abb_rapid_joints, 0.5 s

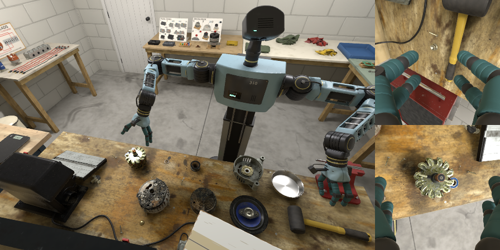R joints 82 94 -85 119 66 -72 116, 457 -453 203, 40 -22 -89, 1 -97 25, 112, tips 19 -71 129, 19 71 128, -19 71 128, -19 -71 128. L joints 58 95 -64 128 -121 69 -123, 452 419 202, 48 23 -85, -83 -21 -52, 47, tips 19 32 131, 19 -31 131, -19 -31 131, -19 31 131. Torso joints 825. Base. Camera 932 42 885, -66 -29 -69, -38 93 -3
T_ROB_R: MoveAbsJ [82.1,93.6,-84.9,119.4,66.0,-72.2,116.3], vmax, fine, tool0;
T_ROB_R: g_MoveTo 111.7;
T_ROB_R: Set_thumb [18.6,-71.1,128.6];
T_ROB_R: Set_index [18.6,70.9,128.1];
T_ROB_R: Set_middle [-18.6,71.3,128.2];
T_ROB_R: Set_ring [-18.6,-71.3,128.4];
T_ROB_L: MoveAbsJ [58.4,95.1,-64.4,128.0,-121.1,68.9,-123.3], vmax, fine, tool0;
T_ROB_L: g_MoveTo 47.3;
T_ROB_L: Set_thumb [18.8,32.2,131.3];
T_ROB_L: Set_index [18.6,-31.3,130.7];
T_ROB_L: Set_middle [-18.6,-31.2,130.7];
T_ROB_L: Set_ring [-18.6,31.5,131.0];
Set_torso [825.2];
Set_base [0.0,0.0,0.0];

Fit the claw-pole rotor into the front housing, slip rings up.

T_ROB_R: MoveAbsJ [80.4,87.7,-85.9,109.0,72.4,-73.3,112.8], vmax, fine, tool0;
T_ROB_R: Set_thumb [18.6,-70.8,128.4];
T_ROB_R: Set_index [18.6,71.0,128.1];
T_ROB_R: Set_middle [-18.6,70.9,128.4];
T_ROB_R: Set_ring [-18.6,-70.6,128.8];
T_ROB_L: MoveAbsJ [58.4,95.0,-64.4,127.9,-121.1,68.9,-123.3], vmax, fine, tool0;
T_ROB_L: Set_index [18.6,-30.9,130.8];
T_ROB_L: Set_middle [-18.6,-31.5,130.7];
T_ROB_L: Set_ring [-18.6,31.5,131.1];
Set_base [0.0,-0.1,0.0];
